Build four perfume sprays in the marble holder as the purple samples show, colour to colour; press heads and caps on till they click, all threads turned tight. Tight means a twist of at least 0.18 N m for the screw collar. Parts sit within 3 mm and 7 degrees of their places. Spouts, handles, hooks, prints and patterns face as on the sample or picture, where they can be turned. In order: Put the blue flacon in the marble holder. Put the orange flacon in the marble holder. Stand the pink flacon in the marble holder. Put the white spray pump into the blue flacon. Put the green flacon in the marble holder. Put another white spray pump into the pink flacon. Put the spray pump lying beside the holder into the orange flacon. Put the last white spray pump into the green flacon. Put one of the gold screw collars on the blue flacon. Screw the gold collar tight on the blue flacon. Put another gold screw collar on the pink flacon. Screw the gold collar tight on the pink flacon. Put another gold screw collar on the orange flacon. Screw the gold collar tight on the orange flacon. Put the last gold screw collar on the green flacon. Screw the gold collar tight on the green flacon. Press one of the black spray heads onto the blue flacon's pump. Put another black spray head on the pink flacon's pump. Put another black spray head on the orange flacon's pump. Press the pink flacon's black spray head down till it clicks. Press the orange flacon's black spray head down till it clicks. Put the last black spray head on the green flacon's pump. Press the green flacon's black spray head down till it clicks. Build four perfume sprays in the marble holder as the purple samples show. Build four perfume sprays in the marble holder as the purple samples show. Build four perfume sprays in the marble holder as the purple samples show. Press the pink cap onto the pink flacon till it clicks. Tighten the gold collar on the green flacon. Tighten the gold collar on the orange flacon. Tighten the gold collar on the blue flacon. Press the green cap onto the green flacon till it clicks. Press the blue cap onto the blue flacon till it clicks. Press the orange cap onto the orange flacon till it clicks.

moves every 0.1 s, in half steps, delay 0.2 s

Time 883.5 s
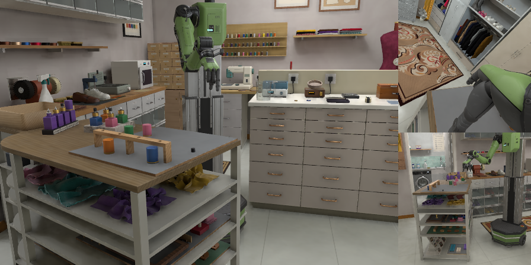C514 R519539623501600495524495403071t515488623i515604624m506543574r490540566e485516716

R494502498500500500500 B500500542
R495498507 B500500532
B500500522
R495498507 B500500512
R493502500 B502500504
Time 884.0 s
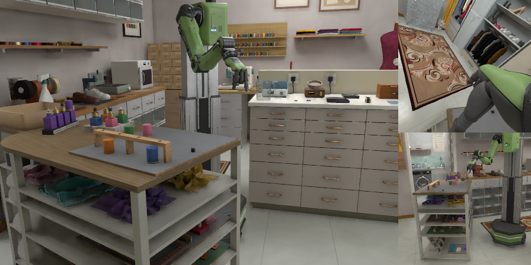C514 R545540625502600495539495408071t515488623i515604624m506543574r490540566e499516713

B509500500
B519500499
B530500499
R501504498 B540500499
R500504497 B550500500
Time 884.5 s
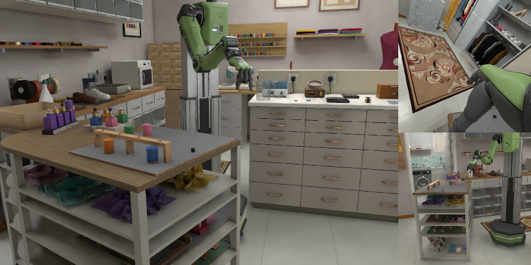C514 R549540622502600495540494408071t515488623i515604624m506543574r490540566e502516710

B557500500
B563500499
B567500499
B571500500
B572500500
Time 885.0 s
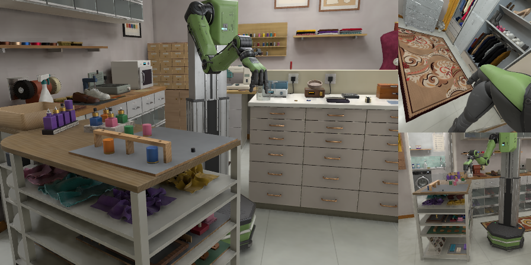C514 R562540597502600495540495408071t515488623i515604624m506543574r490540566e514516687

B573500500
B571500501
B568500501
B563500501
B556500500
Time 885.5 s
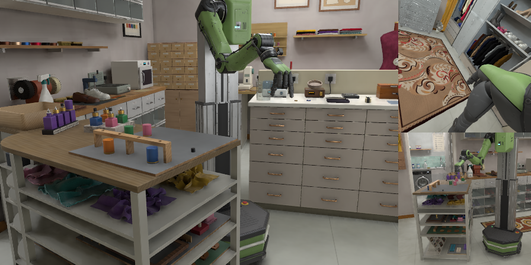C514 R579541564502600495540495408071t515488623i515604624m506543574r490540566e532514653

B548500500
B539500500
B530500500
B520500500
hold
